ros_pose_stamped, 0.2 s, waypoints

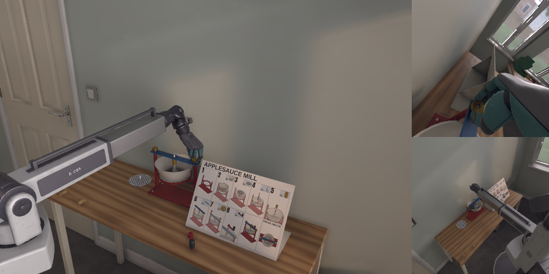R 809 138 240, 1 0 -100, 27 -96 1, 20, tips 16 27 121, 24 62 123, 6 62 123, -8 29 64, -17 31 56. Base. Camera 51 -1058 995, 51 75 -41, 83 -56 1
pose: {position: {x: 0.8092, y: 0.1377, z: 0.2399}, orientation: {x: 0.991, y: 0.135, z: 0.003, w: 0.002}}
gripper: {position: 0.0198}
thumb: {thumb_x: 0.0156, thumb_y: 0.0272, thumb_z: 0.1213}
index: {index_x: 0.0239, index_y: 0.0619, index_z: 0.1227}
middle: {middle_x: 0.0056, middle_y: 0.0622, middle_z: 0.1226}
ring: {ring_x: -0.0078, ring_y: 0.0290, ring_z: 0.0639}
little: {little_x: -0.0171, little_y: 0.0314, little_z: 0.0562}
base: {forward: 0.0000, left: 0.0000, turn_left: 0.000}

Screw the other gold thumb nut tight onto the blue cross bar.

pose: {position: {x: 0.8116, y: 0.1391, z: 0.2409}, orientation: {x: 0.995, y: 0.104, z: -0.001, w: 0.002}}
gripper: {position: 0.0049}
thumb: {thumb_x: 0.0246, thumb_y: 0.0572, thumb_z: 0.1083}
index: {index_x: 0.0202, index_y: 0.0435, index_z: 0.1169}
middle: {middle_x: 0.0056, middle_y: 0.0472, middle_z: 0.1156}
ring: {ring_x: -0.0080, ring_y: 0.0283, ring_z: 0.0631}
little: {little_x: -0.0166, little_y: 0.0314, little_z: 0.0568}
base: {forward: -0.0001, left: -0.0001, turn_left: 0.000}
